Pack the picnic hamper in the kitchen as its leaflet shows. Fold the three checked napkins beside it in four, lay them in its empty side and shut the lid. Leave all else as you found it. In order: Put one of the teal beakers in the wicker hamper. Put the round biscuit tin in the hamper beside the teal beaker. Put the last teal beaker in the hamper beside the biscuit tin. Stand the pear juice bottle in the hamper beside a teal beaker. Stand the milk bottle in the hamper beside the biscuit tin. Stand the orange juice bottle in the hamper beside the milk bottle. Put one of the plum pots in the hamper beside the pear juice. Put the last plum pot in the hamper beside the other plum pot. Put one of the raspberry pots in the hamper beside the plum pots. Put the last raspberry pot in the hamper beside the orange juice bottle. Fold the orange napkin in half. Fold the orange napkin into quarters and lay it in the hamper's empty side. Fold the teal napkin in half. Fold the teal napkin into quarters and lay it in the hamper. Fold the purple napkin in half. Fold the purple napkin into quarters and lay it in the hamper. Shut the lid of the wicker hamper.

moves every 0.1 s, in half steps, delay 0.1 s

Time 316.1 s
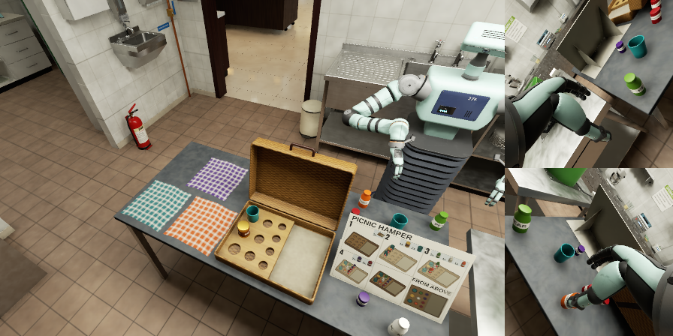C545 R657730470500600500485500401067t513499604i518579605m503579605e624710554 L742730429499600500569500573072t513503604i518418606m504418605e828710456

R498500501 L497498502t500499500i500499500
R501506489t500494500i500505500m500506500 L490504503t500495500i500503500m500504500
R505514474t500490499i500508500m500510500 L477510503t500495500
R508522458 L464516502t500495500m500505500
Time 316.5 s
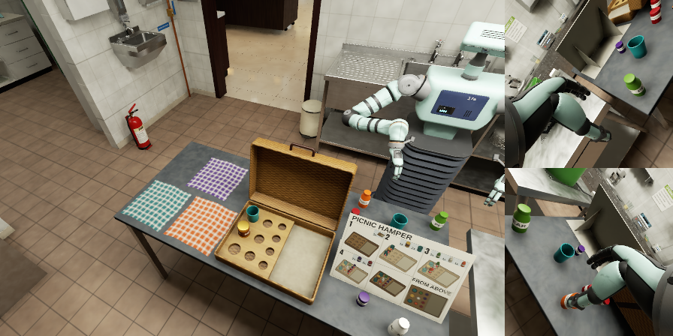C545 R656731469500600500485500401070t513498604i518581605m503580606e624711553 L741731429500600500569500573071t513502604i518418606m504419605e827711456

R510530447i500505499 L455520504t500497500i500503500m500504500
R510532444 L452522504t500498500
R509532446498502501500 L451522505i500503500
R509532443 L451524505500502500500t500499500i500498500
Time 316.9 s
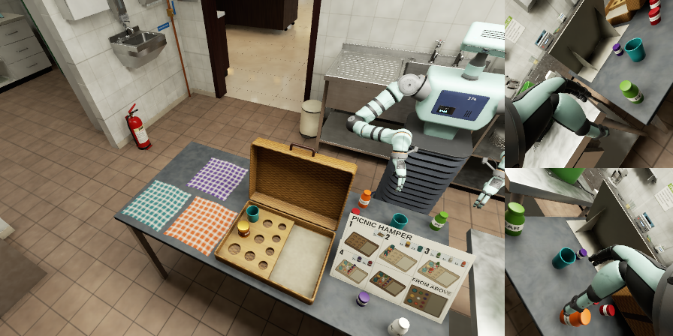C545 R658737459500600501485501401081t513490603i518588604m503589606e629715544 L733735430500600500569500573062t513497604i518422606m504424605e818715455

R509532443 L451522505t500493500i500502500m500502500
R510532444 L452522506t500499500i500500499m500501500
R510532444 L452524504498500501500t500496500i500501500m500502500
R510532444497502500500 L452524504t500503500i500501500m500499500
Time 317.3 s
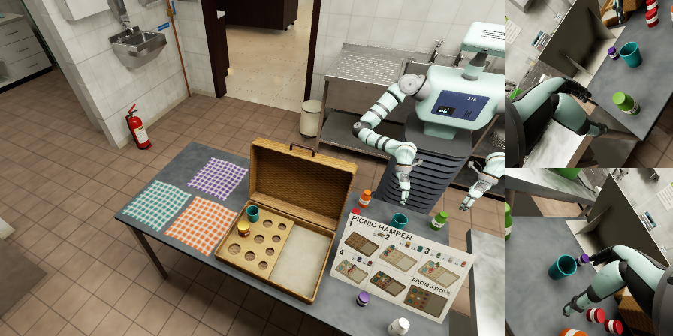C545 R660746445500600501484501401081t513489603i518589604m503589606e635717535 L720742430500600501569499572056t513493605i518424606m504426606e807719454

R509534446 L455524504
R507540457 L462528504
R507546470 L472536503
R505554484 L485542504
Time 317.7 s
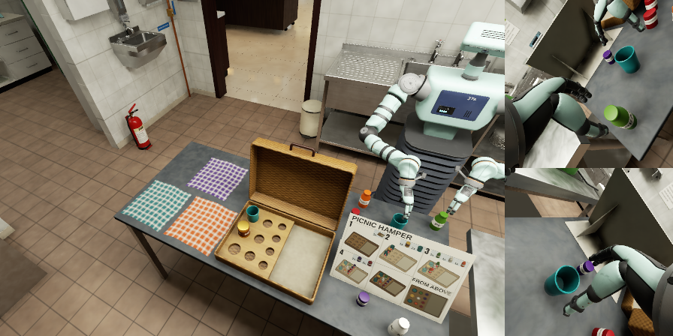C545 R661754433500600500483501401081t513489603i518589604m503589606e642718526 L710748431500600500569500572058t513495605i518425606m504425606e798721455

R502558496 L495546504
R501556502 L500542503
R501546502 L501536502
R501532502 L501526502
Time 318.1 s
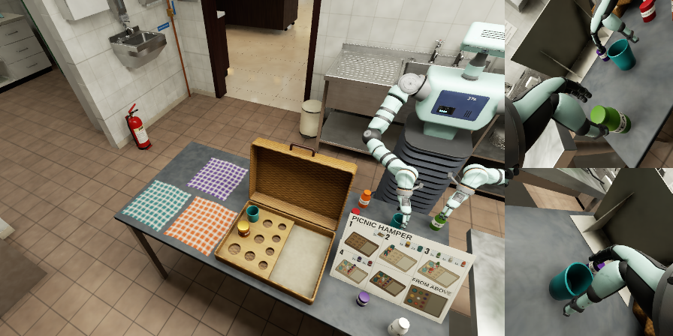C545 R662767430500600500483500401081t513489603i518589604m503589606e646721525 L708759431500600500569500572058t513496605i518425606m504425605e797724458

R501520502 L501516502
R500508503 L501506502
hold
hold
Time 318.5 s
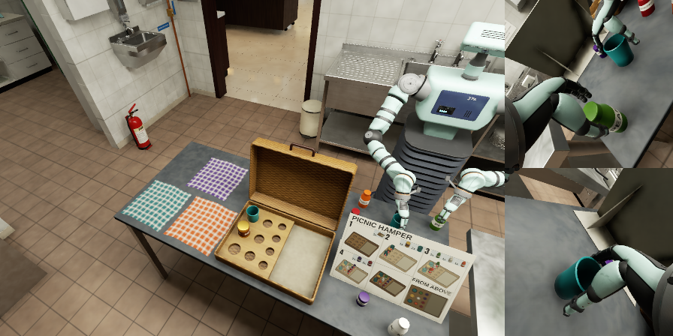C545 R662773430500600500483500401081t513489603i518589604m503589606e648722525 L708763431500600500569500572058t513496605i518425606m504425605e797726460

hold
hold
hold
L503498500
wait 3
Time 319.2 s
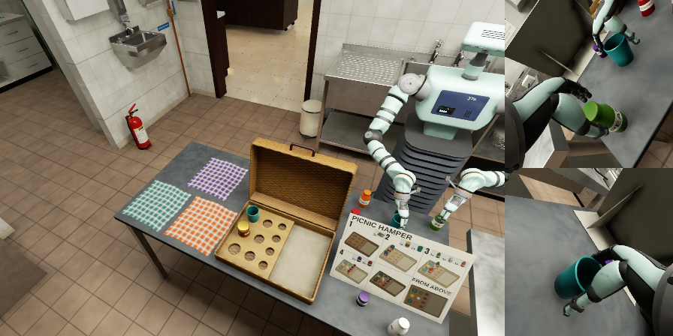C545 R662773430500600500483500401081t513489603i518589604m503589606e648722526 L708763431500600500569500572058t513496605i518425606m504425605e798726460

Rt500510501i500495501m500495500 Lt500495500i500504500m500506500
Rt500516501i500489501m500489500 L501496502t500489500i500510500m500511500
Rt500515501i500488501m500489500 Lt500488500i500510500m500512500
Rt500512500i500488500m500489500 Lt500489500i500511500m500512500
Rt500511500i500489500m500488500 Lt500490500i500512500m500513500
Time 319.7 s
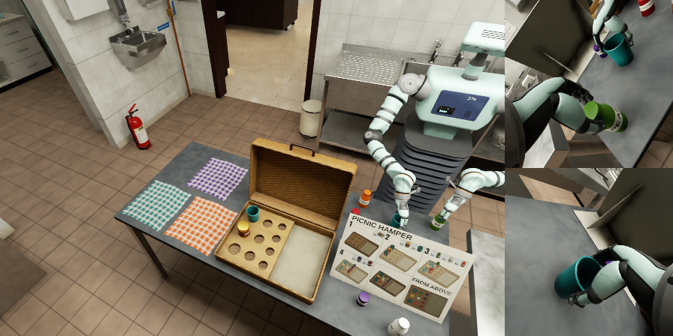C545 R662773430500600500483500401062t513504605i518578606m503579606e648722526 L708763431500600500569500572039t513486605i517434606m504436606e798726460

Rt500506500i500489500m500488500 Lt500490500i500512500m500508500
Rt500506500i500498500m500500499 Lt500502500i500507500m500501500
Rt501521497i500491499m500499499 Lt501493498i500505498m500503498
Rt502534492i499484498m500495498 Lt502479494i500512496m500507497
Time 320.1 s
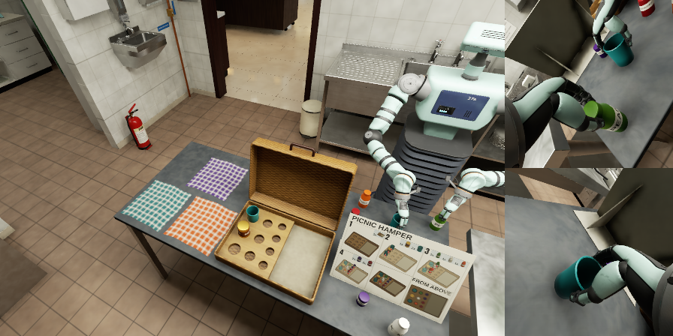C545 R662773430500600500483500401052t513507605i518572606m503572605e648722526 L708763431500600500569500572029t512485605i518443606m504442606e798726460

Rt503536490i499478497m500490498 Lt503468489i499517493m500510496
Ri499475496m500487498 Lt502475492i499514495m500508497
Lt502475492i499516495m500509497
hold
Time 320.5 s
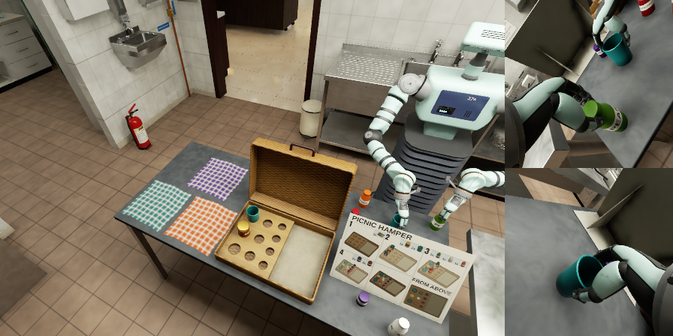C545 R662773430500600500483500401049t512511604i517573605m503573605e648722526 L708763431500600500569500572026t513482604i517443605m503443605e798726460

hold
hold
R501482502 L501486502
R501466502 L501472502
R501450502 L501458502
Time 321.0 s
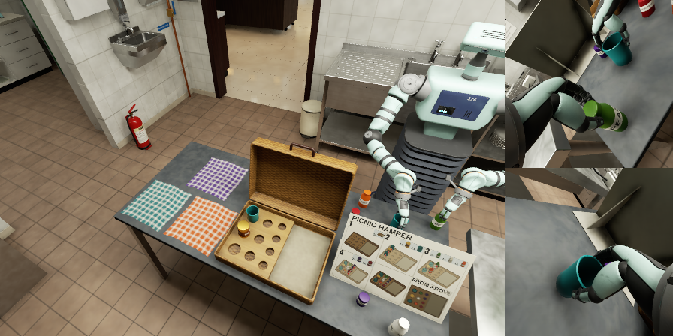C545 R662771430500600500483500401049t513511605i517573605m503573605e647722526 L708762431500600500569500572026t513481604i518443606m503443605e798725459

R501438502 L500448503
R501434502 L500446503t503473491i499519494m501511497
R501436502 L501446502t503470489i499521492m501512496
R501434502 L503446500t503467487i499523491m501513495
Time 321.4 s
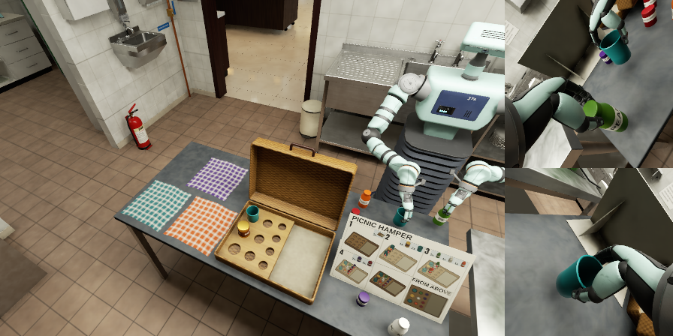C545 R662758430500600499483499401049t513511605i517573605m503573605e644720525 L708751431500600500569500572026t513481604i517443606m504443606e797723457

R501434502 L504448502
R500440507 L511452501
R499446516 L518458501m500512495
R497456532 L528464501
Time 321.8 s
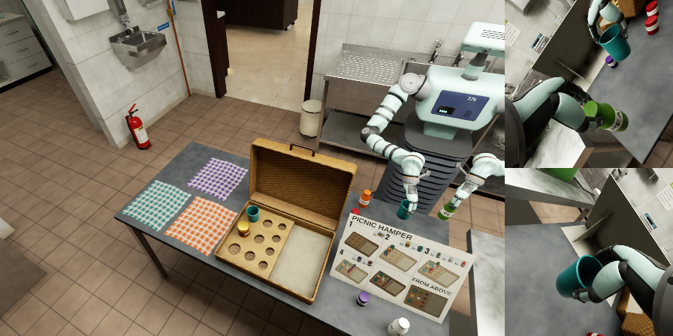C545 R662745431500600499483499401049t513511605i517573605m503573605e642716524 L710741430500600500569500572026t513482604i515443605m504444606e796720454

R495466546 L538470501
R493474556 L544474502
R492478559503500500500e469494539 L546476500
R492480562503498500500 L547478499
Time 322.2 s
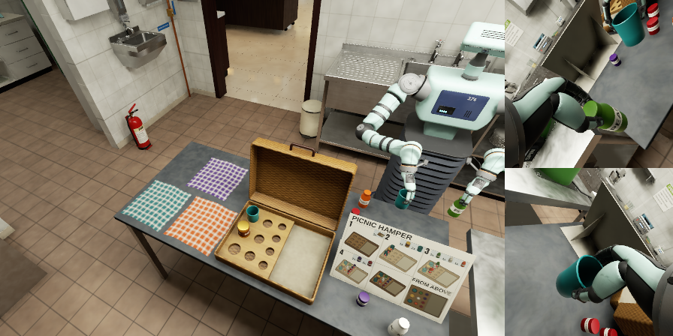C545 R660738441500600499483499401049t513511605i517573605m503573605e637716530 L718735430499600500569501572025t513482604i515443605m503444605e803718453

R492482562 L548480501
R492482562 L547478499
R492480562 L547478499500498497500
R492480562 L547478499
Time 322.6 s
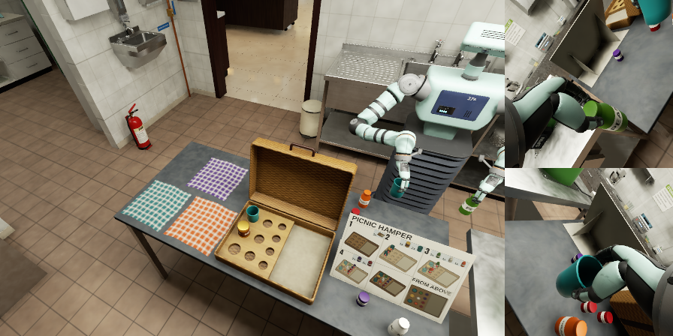C545 R658734455500600500484499401049t513511605i517573605m503573605e630714540 L729731430500600500569500572025t513482604i515443605m503444605e813716453

R491482560 L546478500
R493484553 L541480501t502467486
R496486544502498499500 L533482500
R494490532 L524488502
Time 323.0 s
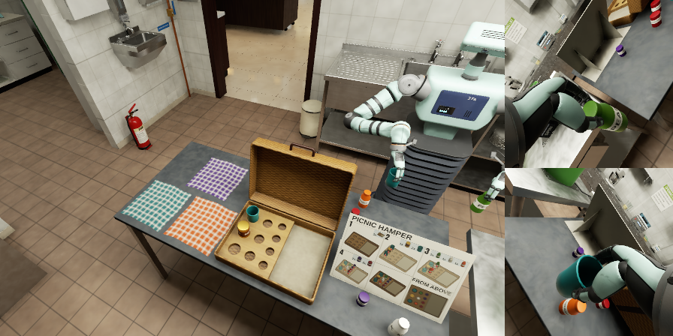C545 R656731467500600500484500401049t513511605i517573605m503573605e626712550 L738727430500600500569500573025t513481604i515443605m503444605e822712454

R496492521 L516492501t501467487
R499496511 L507494500
R501498504
L501496502
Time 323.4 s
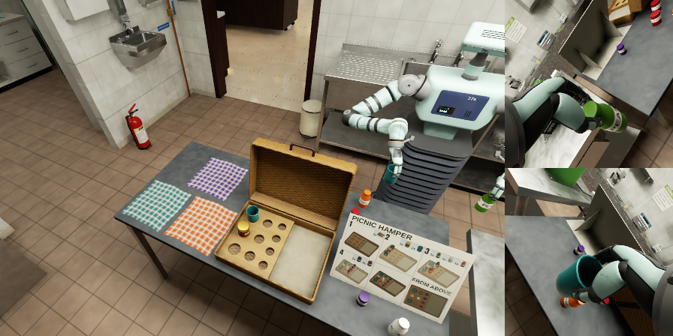C545 R656730471500600500485500401049t513511605i517573605m503573605e624710554 L741726429501600500569500573025t511481604i515443605m503444605e825710454

R501496502
hold
B500499500
B500495500
B500491500
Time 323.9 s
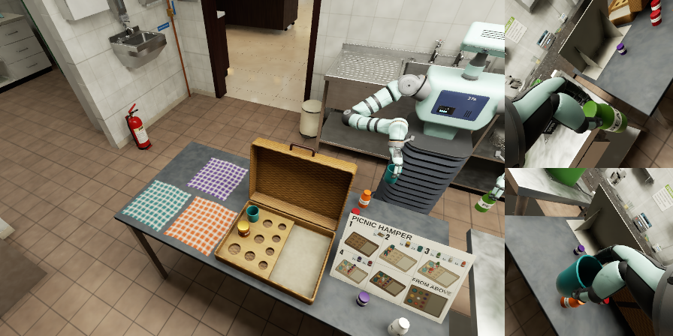C545 R656730470500600500485500401049t513511605i517573605m503573605e624710554 L741726429501600500569500573025t511481604i515443605m503444605e825710454

B500488500
B499485500
B499481500
B499478500
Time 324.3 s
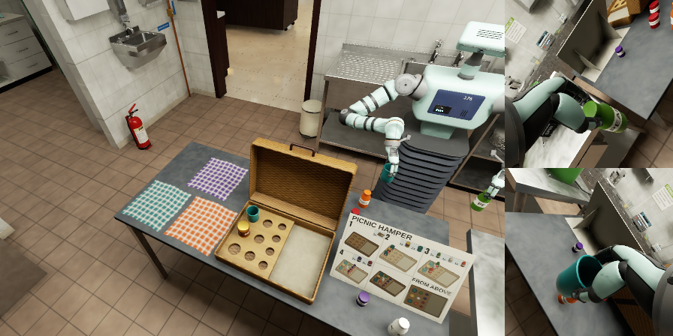C545 R651730473500600501485501401049t513511605i517573605m503573605e619710557 L736726432501600500569499573025t511481604i515443605m503444605e820710457

B499475500
B499471500
B499468500
B499465500
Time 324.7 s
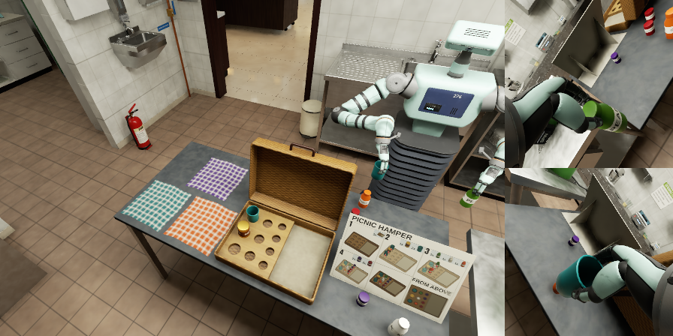C545 R642730478500600500485501401049t513511605i517573605m503573605e609710562 L727726437500600500569500573025t511481604i515443605m503444605e810710462

B499462500
B499458500
B499456500
B499453500
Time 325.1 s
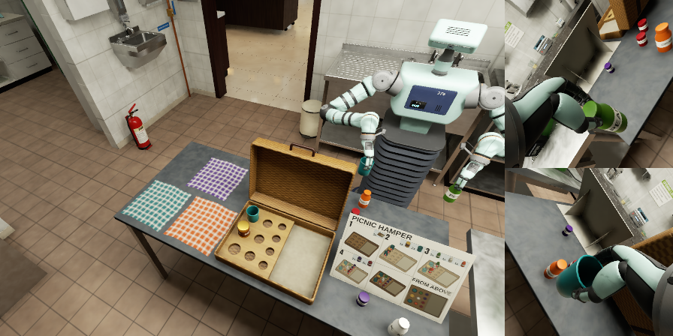C545 R626730486500600500485501401049t513511605i517573605m503573605e594710570 L712726445500600500569500573025t511481604i515443605m503444605e795710470

B499450500
B498448500
B498446500
B498443500
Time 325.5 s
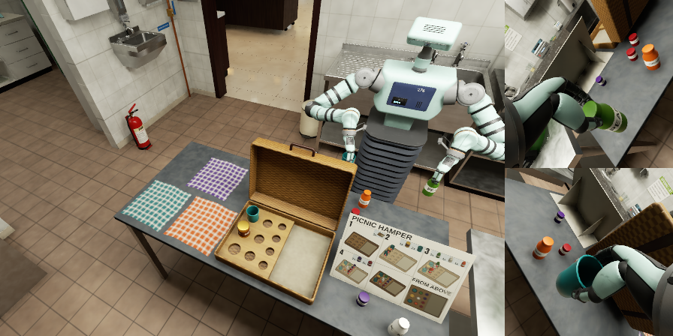C545 R607730496500600501485501401049t513511605i517573605m503573605e574710580 L692726455501600500569500573025t511481604i515443605m503444605e776710480

B498441500
B498439500
B498437500
B498435500
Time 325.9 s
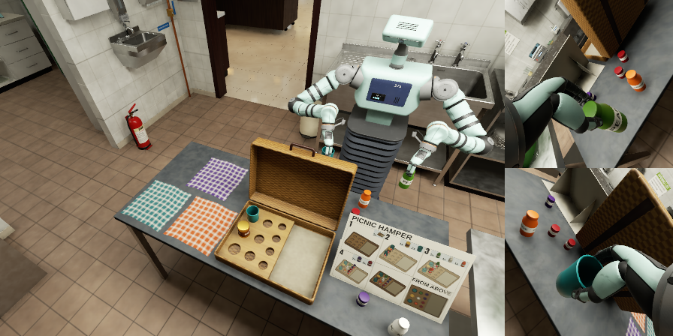C545 R584730508500600500485500401049t513511605i517573605m503573605e551710592 L669726467501600500569500573025t511481604i515443605m503444605e753710492

B498433500
B498432500
B498431500
B498429500
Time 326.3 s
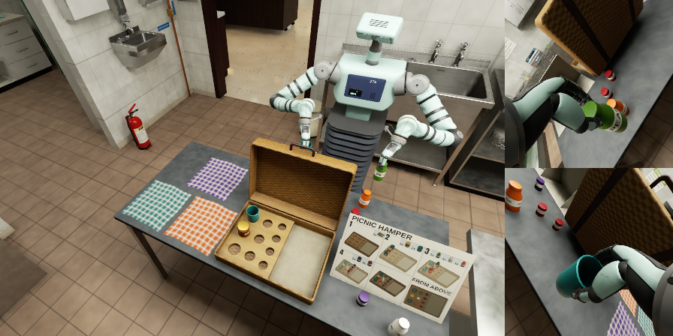C545 R561730520500600500485500401049t513511605i517573605m503573605e525710606 L646726479501600500569500573025t511481604i515443605m503444605e726710506

B498428500
B498427500
B498427500
B498427500
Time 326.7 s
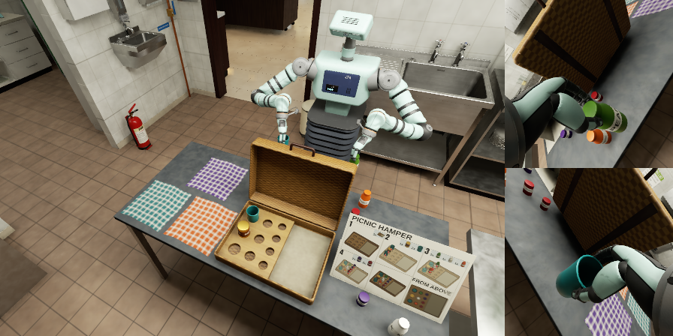C545 R529730537500600500485500401049t513511605i517573605m503573605e496710621 L614726496501600500569500573025t511481604i515443605m503444605e698710521

B498426500
B498425500
B498425500
B498426500
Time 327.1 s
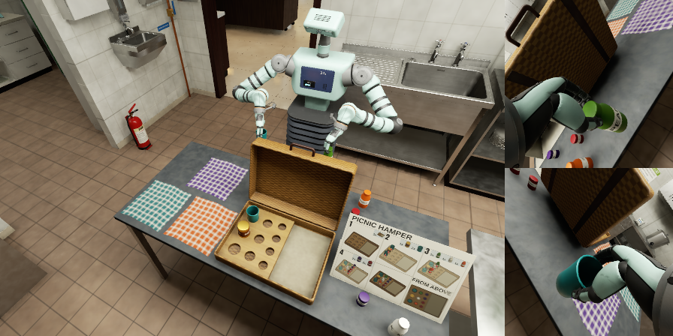C545 R499730552500600500485500401049t513511605i517573605m503573605e467710636 L584726511501600500569500573025t511481604i515443605m503444605e668710536

B498426500
B497426500
B497427500
B498428500
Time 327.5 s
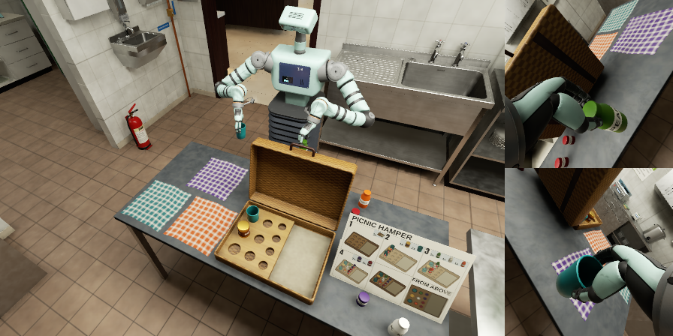C545 R470730567500600500485501401049t513511605i517573605m503573605e438710651 L555726526501600500569499573025t511481604i515443605m503444605e639710551

B498428500
B498429500
B498431500
B498433500
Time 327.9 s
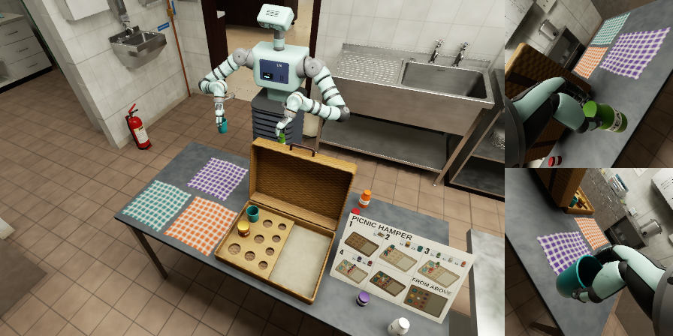C545 R441730582500600500485500401049t513511605i517573605m503573605e409710666 L526726541501600500569500573025t511481604i515443605m503444605e610710566

B498434500
B498435501
B498437500
Lt501467487i502523491 B498439500
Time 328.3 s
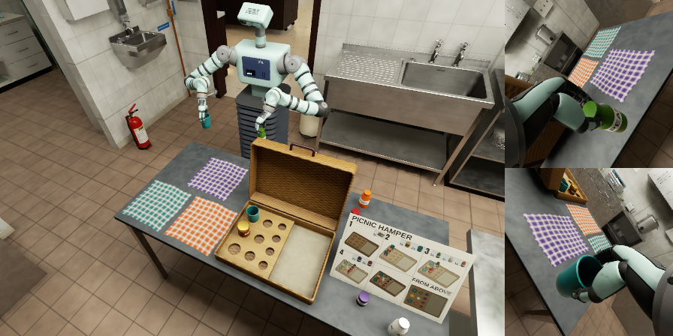C545 R415730596500600500485500401049t513511605i517573605m503573605e383710680 L500726555501600500568500573025t511481604i515443605m503444605e584710580

B499441500
B499444500
Lt505468488i499521492m501513495 B498446500
Rt503532491i500477497m501488499 B498448500
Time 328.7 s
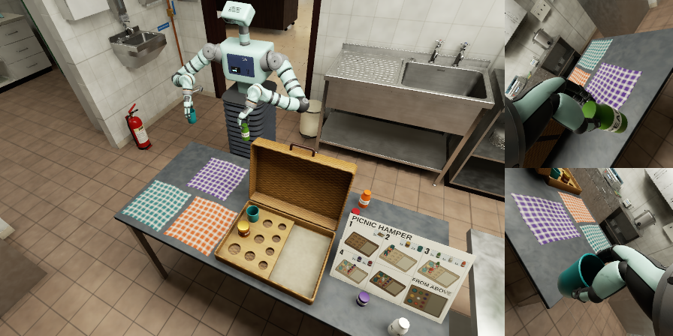C545 R391730608501600500485500401049t513511605i517573605m503573605e359710692 L476726567501600500569499573025t507481604i519444605m503443606e561710592

B499451500
L504496502t509468488i498520492m500514494 B499454500
B498457500
B498459500
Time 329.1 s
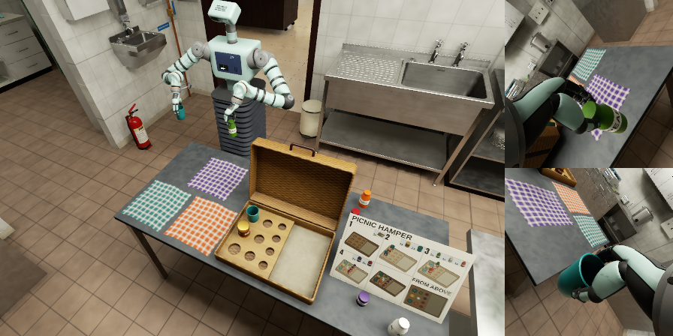C545 R374730618500600500485500401049t513511605i518573605m504573605e340710702 L459726576501600500569500573025t506481604i519444605m503443606e541710602

B499462500
B499465500
Rt502531491i499478497 Lt507467487i500521492m501512495 B499468500
B500472500
